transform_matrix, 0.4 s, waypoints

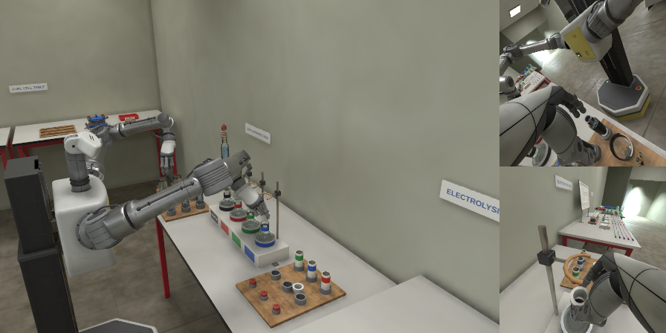R 702 -191 197, 47 -1 -88, -3 -100 0, 21, tips 14 23 134, 17 72 135, 7 48 68, -11 46 60. L 477 416 234, 0 -2 -100, 41 91 -2, 69, tips 12 -8 134, 26 -93 136, 7 -93 135, -11 -43 71. Base. Camera 13 -1412 924, 43 83 -35, 89 -46 -2
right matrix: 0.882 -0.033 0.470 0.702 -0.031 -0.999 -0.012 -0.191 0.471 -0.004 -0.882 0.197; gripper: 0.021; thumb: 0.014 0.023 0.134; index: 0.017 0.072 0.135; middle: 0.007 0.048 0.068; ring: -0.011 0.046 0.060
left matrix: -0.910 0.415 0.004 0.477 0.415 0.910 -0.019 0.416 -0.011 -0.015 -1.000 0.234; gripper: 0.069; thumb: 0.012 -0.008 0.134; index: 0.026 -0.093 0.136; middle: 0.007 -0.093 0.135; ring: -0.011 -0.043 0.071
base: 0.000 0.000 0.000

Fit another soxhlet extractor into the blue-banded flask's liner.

right matrix: 0.882 -0.033 0.470 0.702 -0.031 -0.999 -0.012 -0.191 0.470 -0.004 -0.882 0.197; gripper: 0.005; thumb: 0.016 0.042 0.130; index: 0.019 0.055 0.130
left matrix: -0.713 0.702 0.003 0.459 0.701 0.713 -0.008 0.464 -0.008 -0.003 -1.000 0.207; index: 0.026 -0.094 0.136; middle: 0.006 -0.093 0.135; ring: -0.011 -0.044 0.071
